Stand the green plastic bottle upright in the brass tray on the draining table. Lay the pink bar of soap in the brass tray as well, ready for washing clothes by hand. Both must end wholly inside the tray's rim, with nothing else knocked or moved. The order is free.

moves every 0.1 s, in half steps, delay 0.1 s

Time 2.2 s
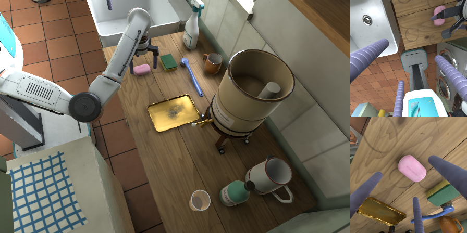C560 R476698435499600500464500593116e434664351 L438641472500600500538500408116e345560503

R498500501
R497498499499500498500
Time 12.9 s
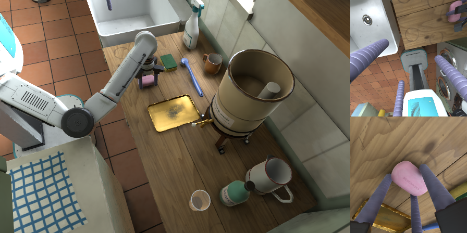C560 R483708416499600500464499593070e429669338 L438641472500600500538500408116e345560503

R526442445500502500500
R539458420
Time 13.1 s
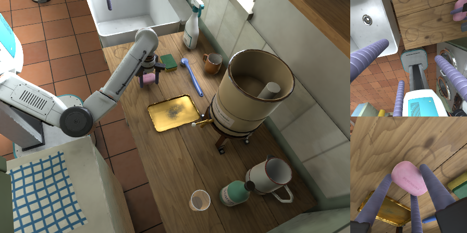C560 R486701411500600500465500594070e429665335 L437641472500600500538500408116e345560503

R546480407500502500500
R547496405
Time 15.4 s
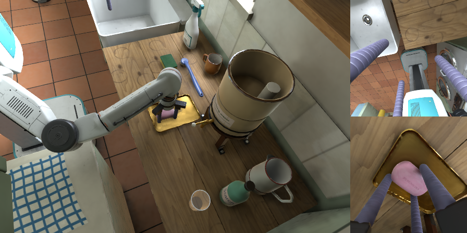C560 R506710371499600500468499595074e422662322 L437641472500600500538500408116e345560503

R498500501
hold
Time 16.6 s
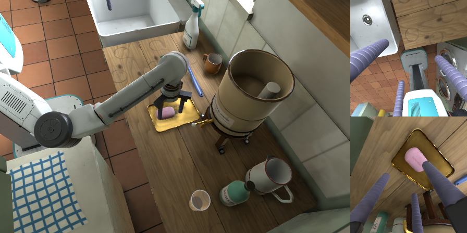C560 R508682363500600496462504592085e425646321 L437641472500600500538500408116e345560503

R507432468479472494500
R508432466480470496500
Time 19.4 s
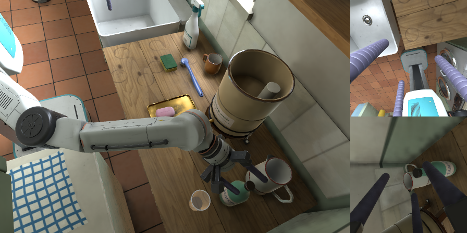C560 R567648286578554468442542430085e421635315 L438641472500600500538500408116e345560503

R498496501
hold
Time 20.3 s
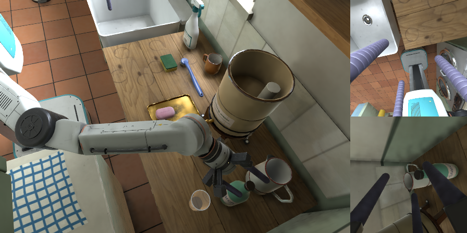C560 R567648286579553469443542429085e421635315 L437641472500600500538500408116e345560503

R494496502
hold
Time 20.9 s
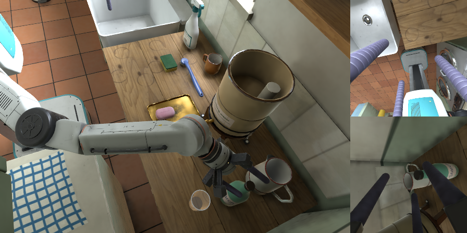C560 R568651285579553469443542429085e422636317 L437641472500600500538500408116e345560503

R516540491
R503516497
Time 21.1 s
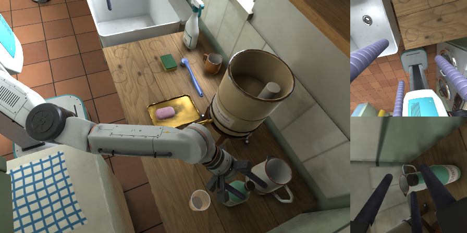C560 R573660283579553470444543429062e426638323 L438641472500600500538500408116e345560503

hold
R494494500
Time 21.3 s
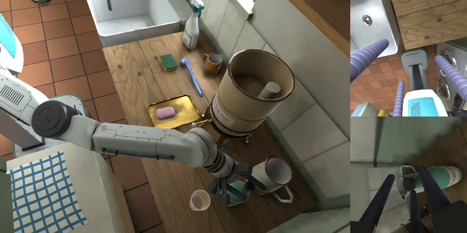C560 R573661283579553470444543429062e426638323 L438641472500600500538500408116e345560503

hold
hold
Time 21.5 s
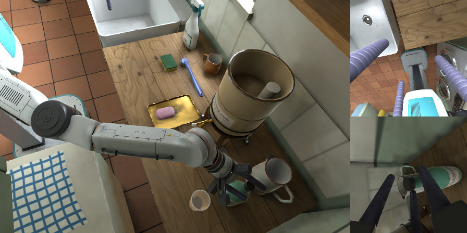C560 R573661283579553469444543429062e427638324 L437641472500600500538500408116e345560503

hold
hold
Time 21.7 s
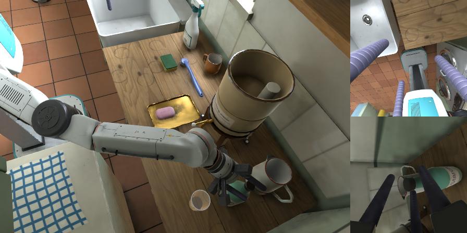C560 R573661283579553469444543429062e427638324 L437641472500600500538500408116e345560503

hold
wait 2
R492496502
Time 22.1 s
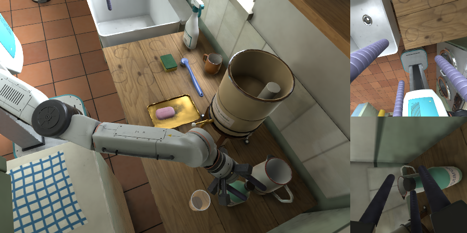C560 R573661283579553469444543429062e427638324 L437641472500600500538500408116e345560503

hold
hold
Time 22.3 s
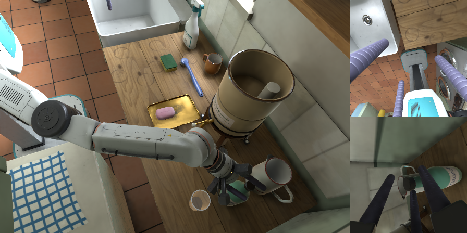C560 R573661283579553469444543429062e426638323 L437641472500600500538500408116e345560503

hold
R495496504500500500460
R495496504500500500460
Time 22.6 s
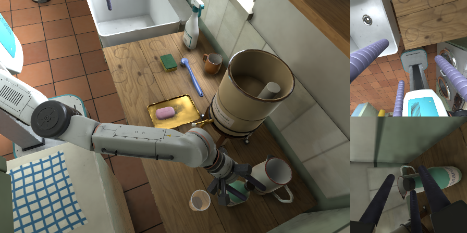C560 R573661283579553469444542429062e426638323 L437641472500600500538500408116e345560503

R494496502500500500460
R494496502500500500460
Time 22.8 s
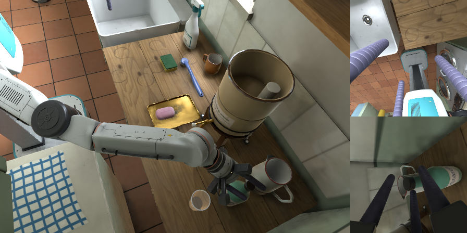C560 R573661283579553469444542429043e427638323 L437641472500600500538500408116e345560503

R494496502500500500460
R494496502500500500490
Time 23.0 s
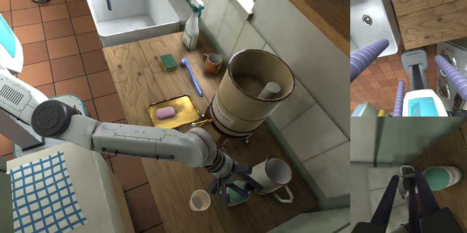C560 R573661283579553469444542429042e427638324 L437641472500600500538500408116e345560503

R494492502499500498490
R494474502499500498490
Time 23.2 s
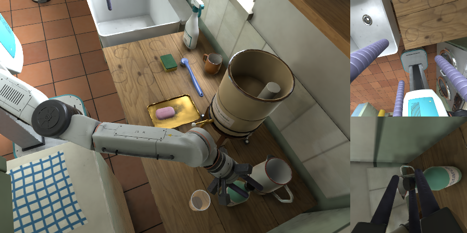C560 R573661283579553469444542429042e426638323 L437641472500600500538500408116e345560503

R490452503
R480426515
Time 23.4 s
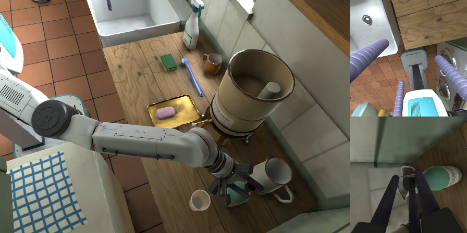C560 R573658283579553469444542429042e426636323 L438641472500600500538500408116e345560503

R468410523499498498500
R459432528e475500462
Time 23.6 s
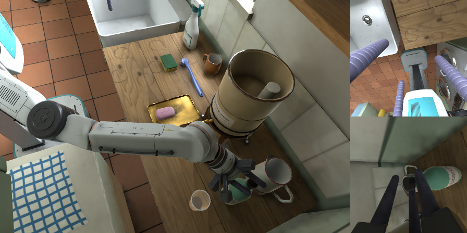C560 R570649285579553469444541428042e424634319 L438641472500600500538500408116e345560504

R455464529501498497500e466514454
R457480529501496497500
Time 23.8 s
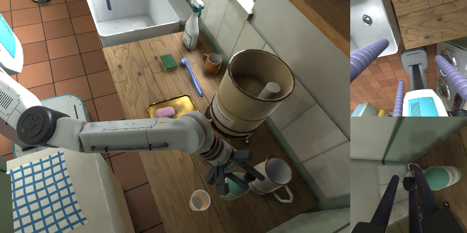C560 R565645288579553470445542428042e419635313 L437641472500600500539500408116e345560504

R455482531
R445484539500496500500
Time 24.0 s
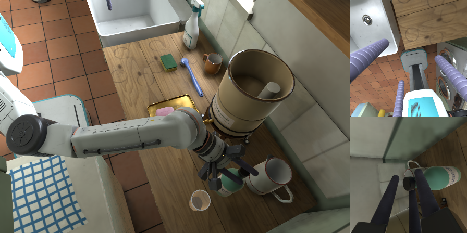C560 R561644291580553471445542428042e415636308 L438641472500600500538500408116e345560503

R436488544
R428492544500496500500
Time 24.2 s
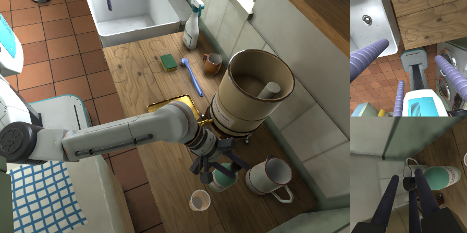C560 R554643295580553471446542427042e409636302 L438641472500600500538500408116e345560504

R421496549
R414496551500496500500
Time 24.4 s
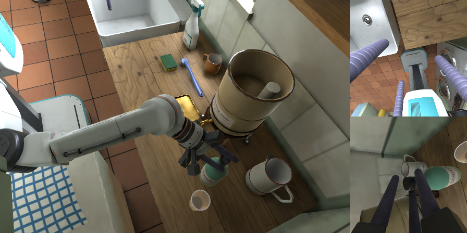C560 R546643300580553472447542426042e402637297 L437641472500600500538500408116e345560504

R408494553501494497500
R403494552
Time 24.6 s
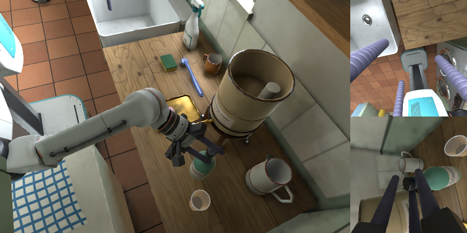C560 R536644306581553474449542425042e395637292 L438641472500600500538500408116e345560504

R405494558500496500500
R410492567500494500500
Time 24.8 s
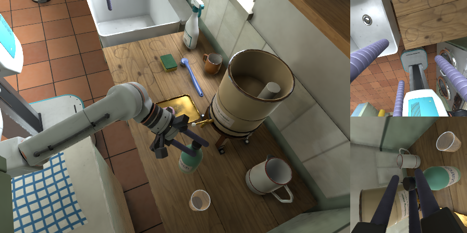C560 R526644312581552475449542425042e388637288 L437641472500600500538500408116e345560503

R422494578
R434496589500496500500
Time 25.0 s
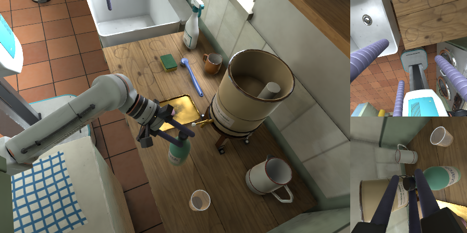C560 R519644318582553476451542424042e385637287 L437641472500600500538500408116e345560503

R457494600500494500500
R478494606
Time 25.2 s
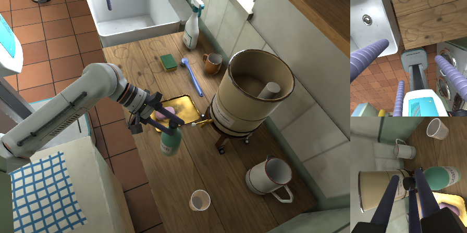C560 R512644331582553478452542423042e385637287 L437641472500600500538500408116e345560503

R503494608500496500500
R524494606499496498500
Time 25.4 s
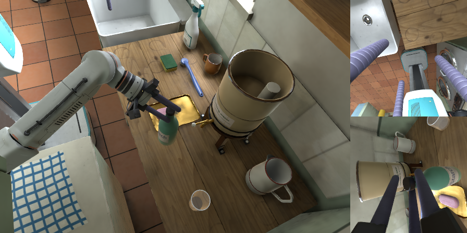C560 R512644343582554479453541422042e392637290 L437641472500600500538500408116e345560503

R539494601501496497500e584504551
R548494598501494497500e582506560
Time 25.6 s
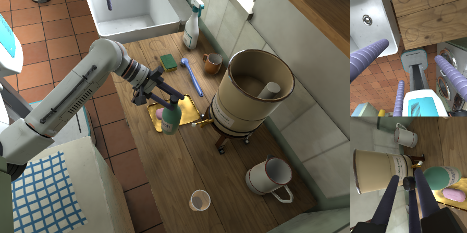C560 R517644354582553480454542422042e401637296 L438641472500600500538500408116e345560503

R552498595500494500500e580508565
R551500593
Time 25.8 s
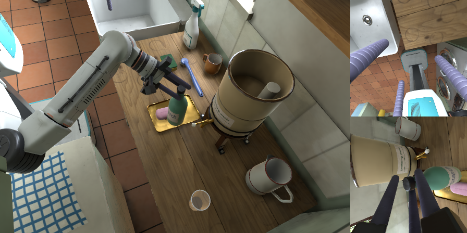C560 R523645364583553482456542421042e410637303 L438641472500600500538500408116e345560503

R543516581499496498500
R534530565499494498500
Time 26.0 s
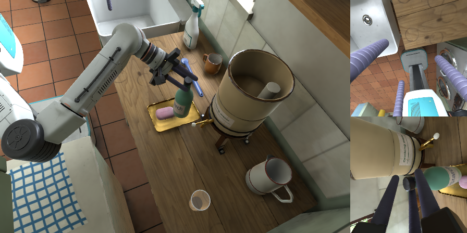C560 R529647374583553483457542420042e417638310 L438641472500600500538500408116e345560503

R518536536499494498500
R502530514499496498500
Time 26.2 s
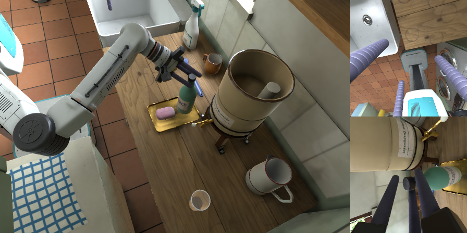C560 R532652378583553485458542420042e419640313 L438641472500600500538500408116e345560503

R496516501
R494500500500498500500
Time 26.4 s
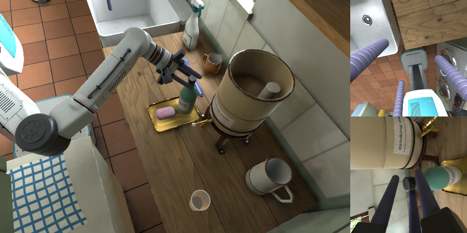C560 R532655379584553485459542419042e419640312 L438641472500600500538500408116e345560503

hold
R496492501
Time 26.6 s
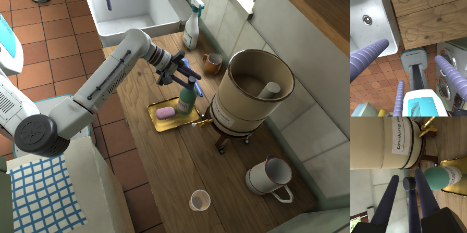C560 R532655379584553486460542419042e418640312 L437641472500600500538500408116e345560503

hold
hold
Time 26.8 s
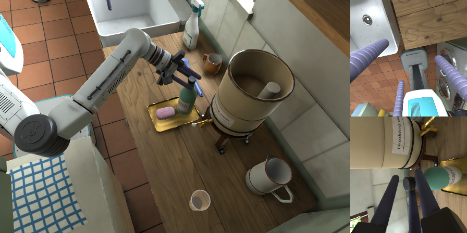C560 R532655379584553486460542419042e418640312 L438641472500600500538500408116e345560503

hold
R497492499
hold
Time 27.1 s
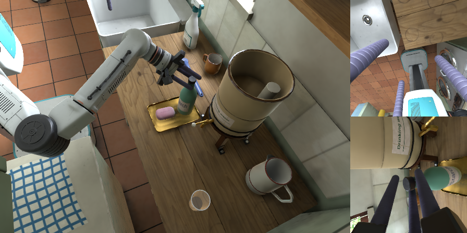C560 R532655379584553486460542419042e418640312 L438641472500600500538500408116e345560503

hold
hold
